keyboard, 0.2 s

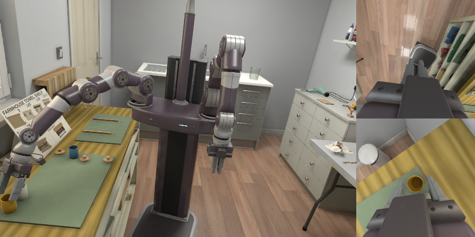R -561 658 761, -20 87 -46, -92 0 39, 60. L 216 564 900, 0 100 0, -100 0 -2, 13. Base. Camera 739, 4 37 93, 99 -10 0

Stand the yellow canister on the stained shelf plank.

R> d2 f15 s1
